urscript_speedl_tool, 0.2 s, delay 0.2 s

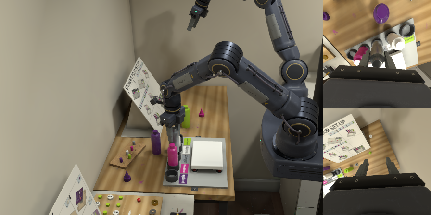R 126 537 1849, -36 91 18, 45 0 89, 52. L 5 825 1272, 1 100 0, 60 -1 80, 40. Base. Camera 951, -3 48 88, 100 6 0

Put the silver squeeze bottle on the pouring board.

speedl(in_tool([0.000, 0.000, 0.000, 0.00, 0.00, 0.00]), a=5) # right
rq_move(135) # right
speedl(in_tool([-0.002, -0.004, 0.079, 0.00, 0.00, 0.00]), a=5) # left
rq_move(185) # left
set_base([0.000, 0.000, 0.00])
